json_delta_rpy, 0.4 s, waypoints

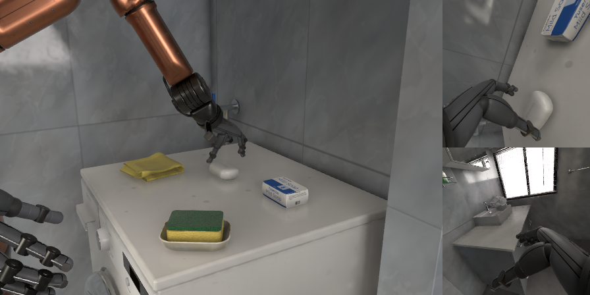R 490 -136 184, 66 56 -51, 64 -77 -2, 81, tips 13 -10 103, 18 89 104, 3 90 105, -11 90 102. L 466 528 59, -21 28 -94, -70 -71 -6, 80, tips 13 7 104, 20 -85 106, 5 -86 105, -9 -34 55. Camera 731 -412 368, -27 92 -28, 96 28 -1

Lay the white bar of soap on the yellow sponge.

{"right": {"position": {"x": -0.2, "y": 0.1, "z": 0.1}}, "left": {"position": {"x": 6.3, "y": -5.8, "z": -0.6}, "rotation": {"roll": 0.0, "pitch": 0.0, "yaw": -0.1}, "thumb": {"thumb_x": -0.1, "thumb_y": 0.4, "thumb_z": 0.4}, "index": {"index_x": -0.1, "index_y": 0.6, "index_z": 0.0}, "middle": {"middle_x": 0.0, "middle_y": -0.2, "middle_z": 0.0}, "ring": {"ring_x": 0.0, "ring_y": 0.0, "ring_z": 0.1}}}
